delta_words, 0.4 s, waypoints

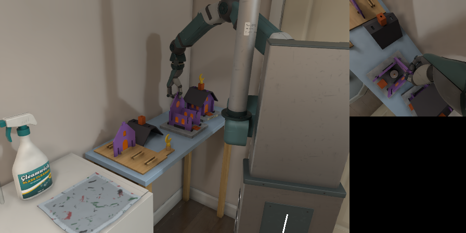R 46 444 1279, 55 79 -27, -71 61 34, 0, tips 19 60 116, 23 69 94, 5 70 101. Base. Camera 582, 1 40 92, 100 -2 0

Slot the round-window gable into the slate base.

R left 2 down 25 near 2 tipaway 0t501511492i500499501m500498501 B500500500
